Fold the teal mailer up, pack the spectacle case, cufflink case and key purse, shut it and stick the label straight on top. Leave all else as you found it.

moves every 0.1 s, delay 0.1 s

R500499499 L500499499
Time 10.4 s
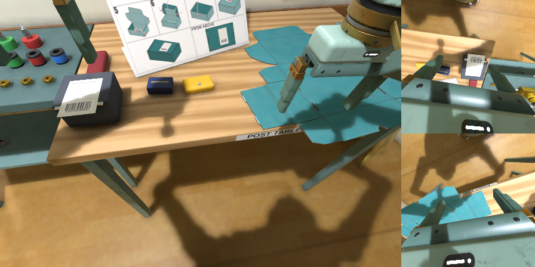C555 R552562309499600500400499495110e618524283 L449541312501600499400501496110e390501271

R500498499 L500498499e501495497
R500495499e500494498 L500495499e503485492
R500490499e500488496 L500489498e504479490
R500485498501500500500e499482494 L500484497501500500500e503479491
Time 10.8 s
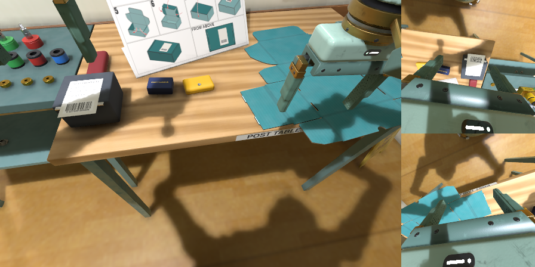C555 R552562309499600500400499495110e618524283 L449541312501600499400500496110e390499270

R500481498e499478493 L500481498e503479493
R500478499e498475492 L500478499e504477493
R500474499e498473492 L500474499e505474493
R501472499e497472492 L500472498e506473493
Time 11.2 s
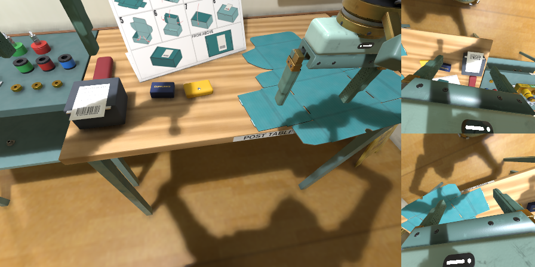C555 R552561314499600501400499495110e617522285 L449540317501600500400501496110e392496271

R500474499e497473492 L500474499e505474493
R500475499e497473493 L500475499e505475494
R500477500e498474493 L500477500e504477494
R500479500e498476493 L500479499e504479495
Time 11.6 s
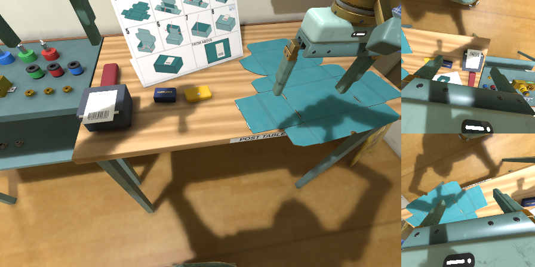C555 R552561318499600501400499495110e616522287 L449539321501600500400501496110e394497273

R500481499e498478494 L500481499e503480496
R500479499e498477494 L500479500e504478495
R500478499e498477494 L500478500e504478496
R500477500e497475494 L500478499e504478496
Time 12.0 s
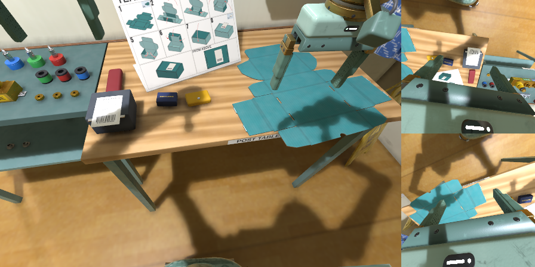C555 R552561323499600501400499495110e614519289 L448540326501600500400501496110e396495276

R500477500e497475494 L500477500e504478495
R501480500e498478495 L500480500e504480496
R501481499e498480495 L500481499e503481497
R500479500e498477495 L500479499e503479496
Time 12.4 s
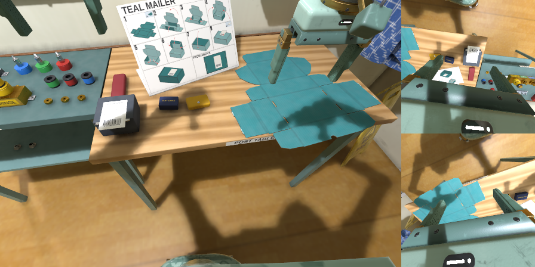C555 R552561327499600501400499495110e613519291 L448540330501600500400501496110e397496278

R499478499e497476495 L500478499e504478496
R500480499e497478496 L500480500e503480497
R501480500e498477495 L500480500e503480497
R500479501e497476495 L500479500e504479497
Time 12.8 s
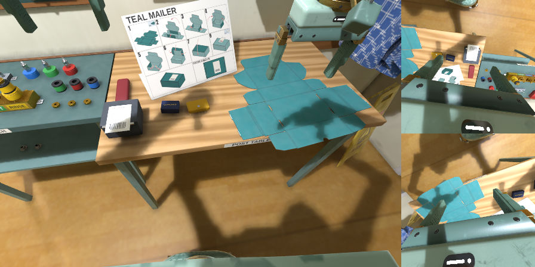C555 R551562331499600501400499495110e612518292 L448540334501600500400501496110e399496280

R500480500e497478496 L500479499e503480497
R500480499e498479496 L499480500e503480498
R500479499e498477496 L499479500e503480498
R500480500e497477496 L500480500e503480498
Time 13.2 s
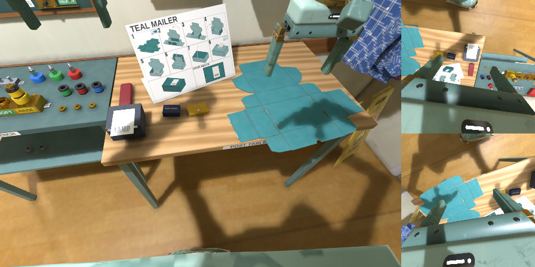C555 R551562334499600501400499495110e611517294 L448541337501600500400501496110e400496282

R500480500e497478497 L500481499e503480498
R500480500e497478497 L500480500e503480499
R500479500e497476497 L500478500500500500500e504479499
R500480499e498477497 L500480500e504480499
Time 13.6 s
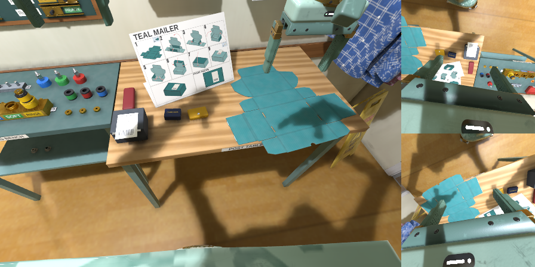C555 R551563337499600500400499495110e610516295 L448541340501600500400501496110e401496284

R500483500e498479498 L500483500e502482499
R501487500e498482498 L500487500500500500500e501485500
R501492500e499488499 L500492500e501490500
L500497500e500496500
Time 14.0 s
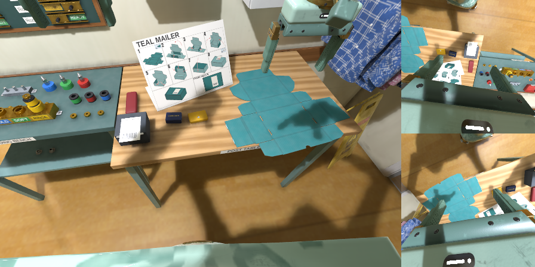C555 R551564339499600501400499495110e609516296 L448543342501600500400501496110e402497286

Le500500501
hold
hold
hold
B500499500
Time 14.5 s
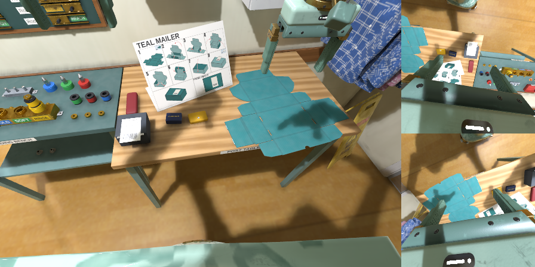C555 R551565339499600501400499495110e609517296 L448543342501600500400501496110e402498286

B502494502
R500499500 B504487504
B506479506
R502500500499500500500 B507471507
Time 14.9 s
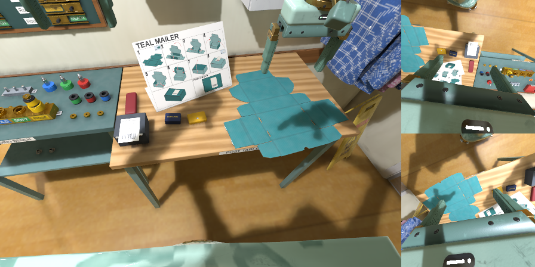C555 R551564339499600501400499495110e610516296 L448543342501600500400501496110e402498286

B510464509
R502499500500500500500 B512458511
B513453513
B514448514
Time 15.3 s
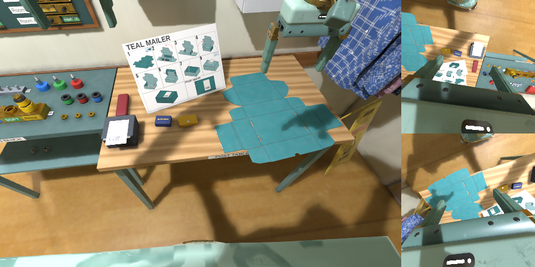C555 R551564339499600500400499495110e609516296 L448543342501600500400501496110e402498286

R501500499 B516443515
B518438516
B519434518
B519433518
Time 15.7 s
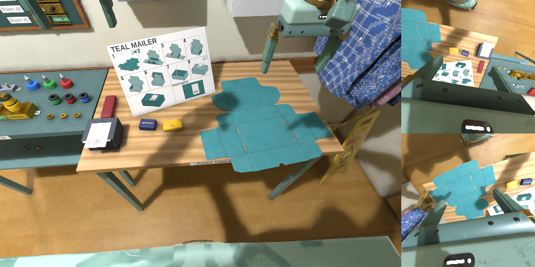C555 R551565339499600500400499495110e609516296 L448543342501600500400501496110e401498286

B520431519
B520430519
B520429519
B520430518
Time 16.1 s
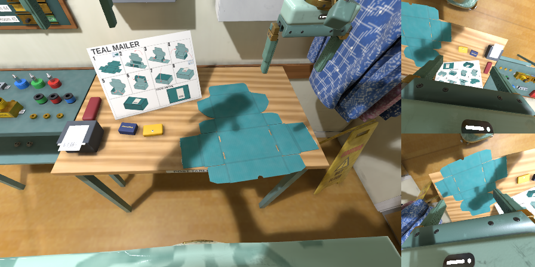C555 R551564339499600500400499495110e609516296 L448543342501600500400501496110e402498286

B519433517
B519434517
R498499499 B518437517
B517442516
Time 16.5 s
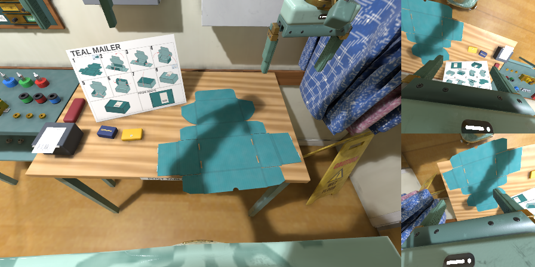C555 R551565339499600500400499495110e609516296 L448543342501600500400501496110e401498286

B515446515
B513452513
B512458511
B510465509
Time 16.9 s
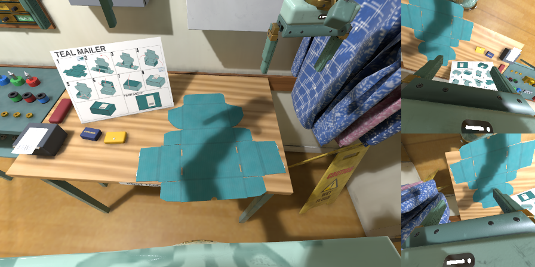C555 R551565339499600500400499495110e608516296 L448543342501600500400500496110e401498286

B508471507
B506478506
B504486504
B502494502
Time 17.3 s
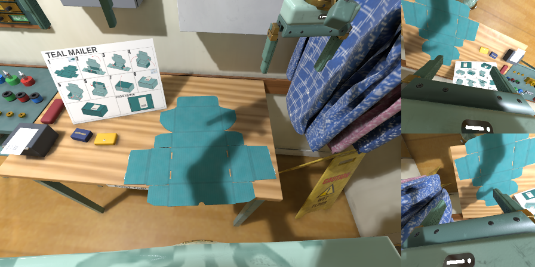C555 R551565339499600500400499495110e608516296 L448543342500600500400500496110e401498286

hold
hold
hold
hold
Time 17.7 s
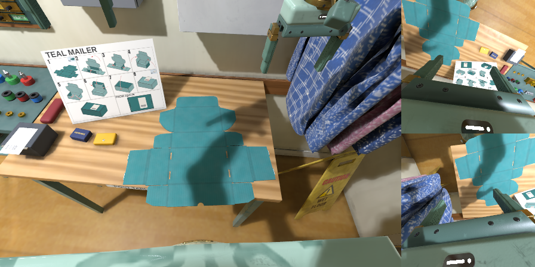C555 R551564339499600500400499495110e609516296 L448543342501600500400501496110e402498286

hold
R499501499
R494504497499500502500
R488509495497501505500
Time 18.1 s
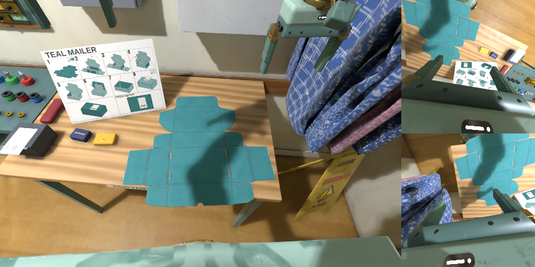C555 R550565339498600500400498495110e609517296 L448543342501600500400501496110e402498286

R482514492496503508500
R476520489494504512500e501515504
R468523484492505515500
R462524479489507518500
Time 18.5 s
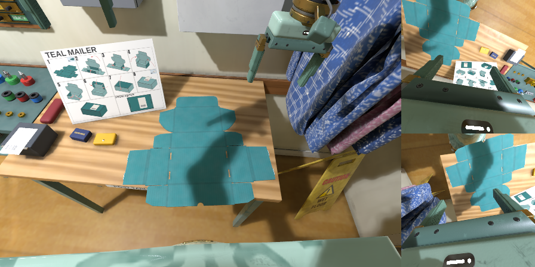C555 R540573335483598492402483501110e609523298 L448543342501600500400501496110e401498286

R456524474485510521500e503532504
R452521471482514523500e502535503
R448515468478517525500e502538501
R447507466473521526500e504542497
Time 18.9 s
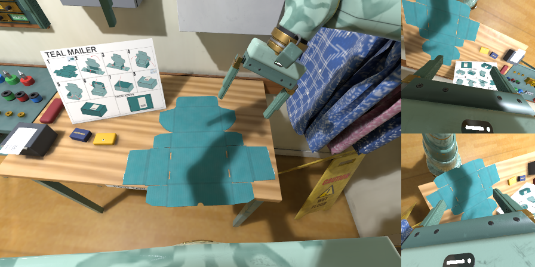C555 R521581323451583475414457526110e609537300 L448543342501600500400501496110e401498286

R448499467467525526500e504544494
R452492471462528526500e505548489
R458485479457530525500e505548485
R466482489452531523500
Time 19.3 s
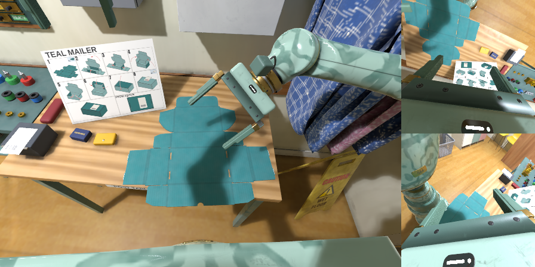C555 R503580313419549467445456571110e610551298 L448543342501600500400501496110e402498286

R475482499447531521500
R484485509444531519500
R494493518441532518500
R504504524439531516500
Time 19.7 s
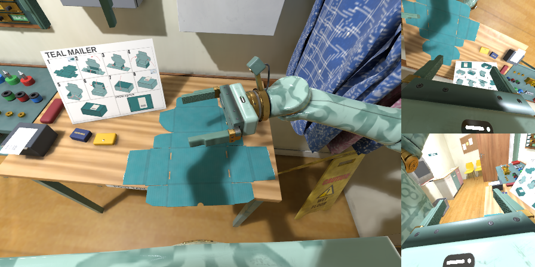C555 R494573314401503489489516598110e612569289 L448543342501600500400501496110e401498286

R512516526439529514500
R518527525439527513500
R523537520442526512500
R526545513445525511500
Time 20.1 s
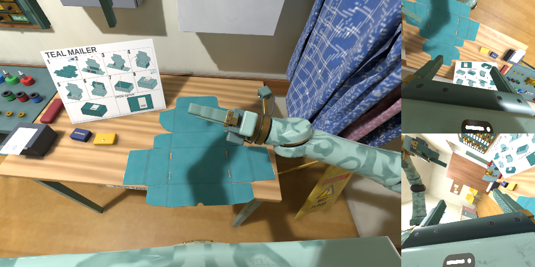C555 R501583326407494537511591541110e615585271 L448543342501600500400501496110e401498286

R527550505449523509500
R526552497453521508500e504513466
R525550491457519506500e504508470
R523545487463517504500e503506473
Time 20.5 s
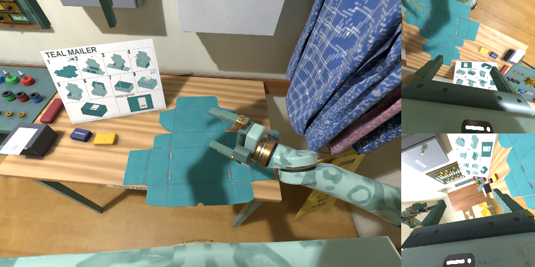C555 R512604326422518560500596471110e617591257 L448543342501600500400501496110e401498286

R519539484469514503500
R516532484475512502500
R512525485480509501500
R508517488486506501500
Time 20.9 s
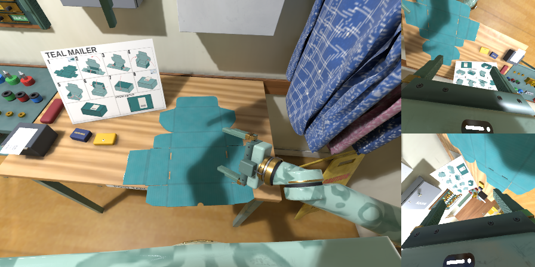C555 R518618320431539561489577438110e618592249 L448543342501600500400501496110e401498286

R505510493492504500500
hold
hold
hold
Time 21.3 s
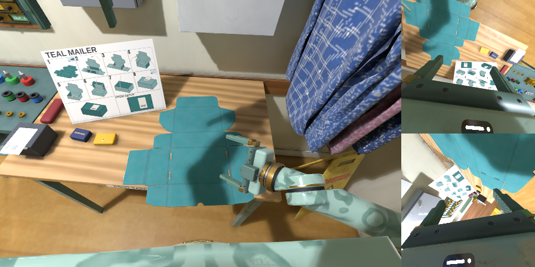C555 R520621318433543560486573433110e618593247 L448543342501600500400501496110e401498286

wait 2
L500502500500501501500
L502509503500505502500
L504518507500510503500
L507528510500515504500e505520517
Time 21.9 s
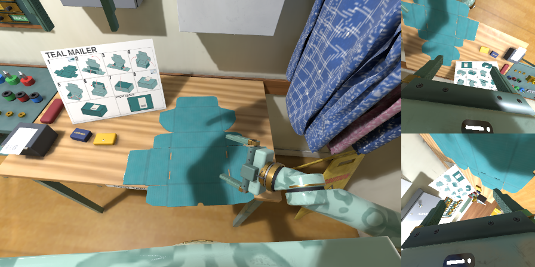C555 R520621318433543560487573433110e618593248 L449547344498600500400498503110e402500289

L510537511499520505500e507527521
L513546512499525506500e509534524
L516552512500528506500e510542525
L520557511500531505500e511546523
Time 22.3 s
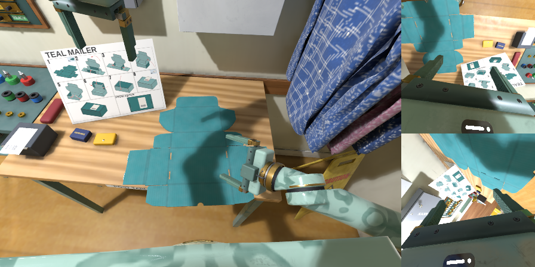C555 R520621318433543560487573433110e618593247 L453563348491600500405492531110e405509295

Re500501499 L523561509499533504500e512552521
L525561506500533502500e514557518
L527561502500532501500e513560512
L527558498500531500500e512559506
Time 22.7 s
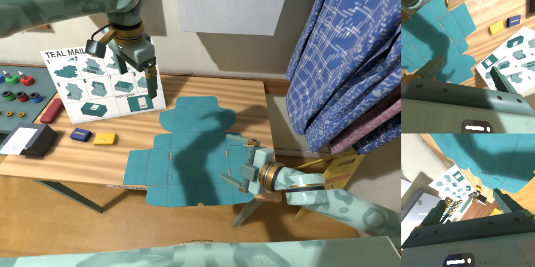C555 R520621318433543560487573433110e618593247 L464591351488599505434488575110e412536305

L527555495501528499500e512558501
L525550493501525499500e512554497
L522542492501521499500e511548493
L518535491501517498500e509541492
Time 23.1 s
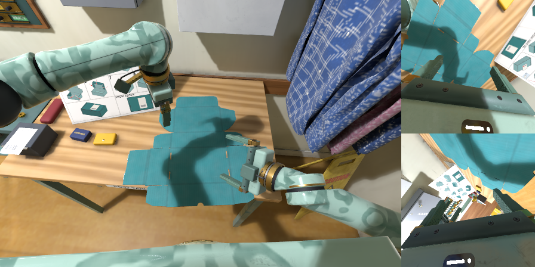C555 R520621318433543560487573433110e618593247 L475612348492599509466489593110e417559305

L514527492501513498500e506533491
L510520494501510499500e505524493
L506512496501506500500e503514495
Le501506497
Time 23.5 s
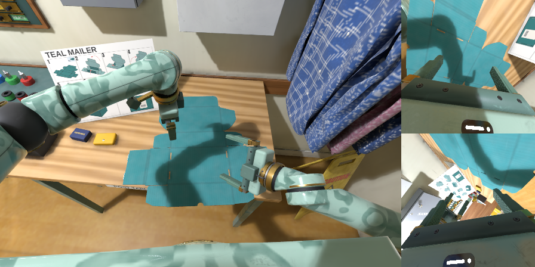C555 R520621318433543560487573433110e618593247 L479621346495599511480488597110e420569302

hold
L500500499
hold
R501500500500501500460 L501501500500500499478
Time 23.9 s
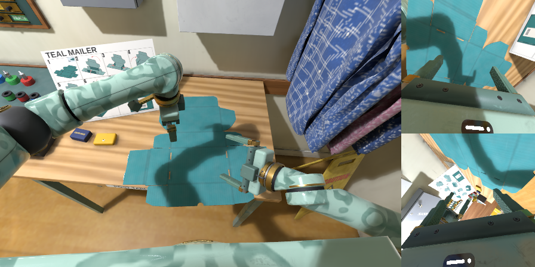C555 R520621318433543560487573433110e618593247 L479622346495599511480488597110e420570301

R507505509494509501460 L506521499498504499500
R514512520486519501460 L512546498494508498500
R519516527481525501460 L517563496492511497500
R521516527481527501460 L518564497493512497500
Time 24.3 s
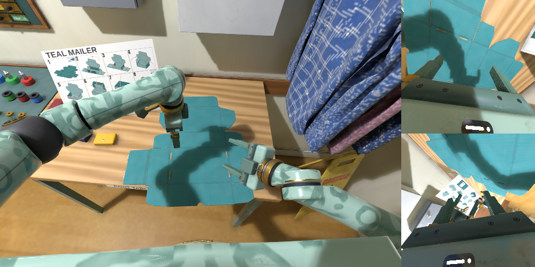C555 R525625325447553566470561427038e613598247 L484638345498600504490496599109e426578299

R521516526481527501462 L512544497496508498500
R521517525481527501500 L505518498
R521516525481527500500 L501503500500501499500
R520516524481527500500 L500500500
